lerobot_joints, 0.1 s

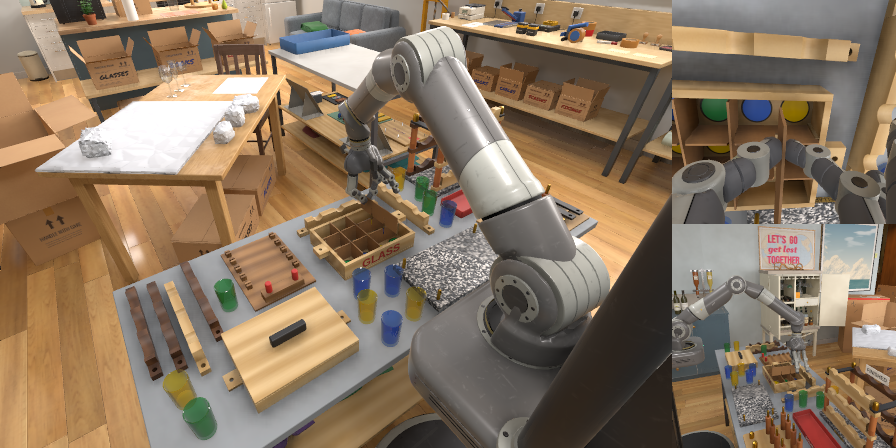R joints 6 49 -9 78 -17 65 60, 682 -168 129, -6 -10 -99, -2 -99 10, 0, tips 0 -12 175, 30 105 172, 0 8 177, -30 95 176. Torso joints 796. Base. Camera -80 447 784, 66 -43 -62, -56 -82 -3
{"j1.pos": 6.3, "j2.pos": 48.8, "j3.pos": -9.5, "j4.pos": 78.4, "j5.pos": -16.8, "j6.pos": 65.0, "j7.pos": 60.4, "grip.pos": 0, "thumb_x.pos": 0.0, "thumb_y.pos": -12.3, "thumb_z.pos": 174.8, "index_x.pos": 30.3, "index_y.pos": 104.6, "index_z.pos": 172.5, "middle_x.pos": 0.0, "middle_y.pos": 7.7, "middle_z.pos": 177.2, "ring_x.pos": -30.3, "ring_y.pos": 94.8, "ring_z.pos": 176.3, "t1.pos": 795.8, "forward.pos": 0.0, "left.pos": 0.0, "turn_left.pos": 0.0}

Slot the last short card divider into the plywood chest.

{"j1.pos": 6.3, "j2.pos": 49.1, "j3.pos": -9.5, "j4.pos": 78.3, "j5.pos": -16.7, "j6.pos": 64.8, "j7.pos": 60.5, "grip.pos": 0, "thumb_x.pos": 0.0, "thumb_y.pos": 1.9, "thumb_z.pos": 167.5, "index_x.pos": 30.3, "index_y.pos": 108.5, "index_z.pos": 169.7, "middle_x.pos": 0.0, "middle_y.pos": -16.1, "middle_z.pos": 165.1, "ring_x.pos": -30.3, "ring_y.pos": 94.4, "ring_z.pos": 176.5, "t1.pos": 795.7, "forward.pos": 0.0, "left.pos": 0.0, "turn_left.pos": 0.0}
